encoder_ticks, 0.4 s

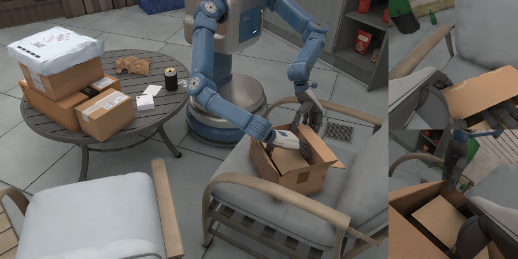R joints 50 42 -24 55 87 -88 -76, 827 -490 521, 5 10 -99, 33 94 11, 136, tips 22 -1 177, 32 167 169, 5 152 178, -18 149 173, -41 150 144. L joints 77 -11 -84 60 54 -86 147, 803 -305 561, 15 -55 -82, -38 -80 46, 87, tips 22 -10 176, 30 -121 178, 6 -117 178, -18 -114 173, -39 -116 156. Torso joints 20. Camera 1397 -1426 1538, -61 48 -63, 65 76 -4
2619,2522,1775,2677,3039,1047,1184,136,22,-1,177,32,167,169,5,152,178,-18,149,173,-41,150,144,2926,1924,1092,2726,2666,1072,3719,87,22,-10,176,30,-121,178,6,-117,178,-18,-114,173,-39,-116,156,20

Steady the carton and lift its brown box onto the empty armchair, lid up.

2622,2521,1770,2675,3033,1046,1190,122,28,29,180,33,174,165,6,149,177,-17,142,174,-41,150,144,2926,1923,1092,2725,2666,1071,3721,72,24,-21,176,30,-113,178,6,-117,178,-18,-114,173,-39,-116,155,20
